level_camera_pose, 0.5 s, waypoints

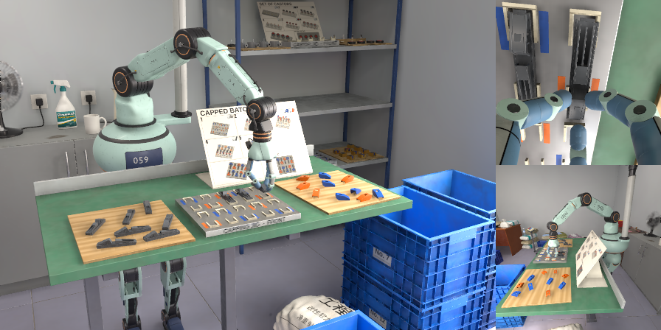R 45 541 1567, 2 100 0, 100 -2 0, 27, tips 0 -16 147, 12 9 147, -29 17 147. Base. Camera 603, 0 29 96, 100 1 0
R511635642502600500600498500027t500500500i500500500m500500500 B500500500

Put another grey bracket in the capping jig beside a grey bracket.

R511639642502600501600498501012t500503499i496495497m500501500
